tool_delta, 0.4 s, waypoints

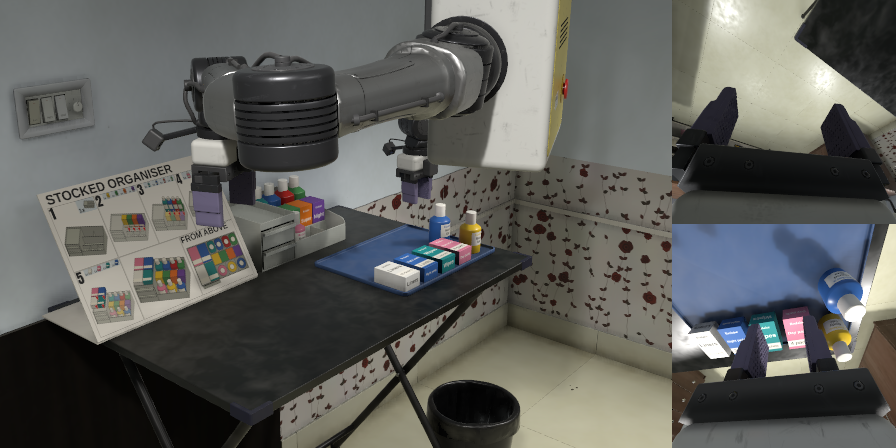R 185 573 1851, 0 100 0, 67 0 75, 41. L -157 358 1111, 0 100 0, 32 0 95, 94. Base. Camera 1467, 0 33 94, 100 1 0

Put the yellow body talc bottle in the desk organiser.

R402585508500500500500 L500500500
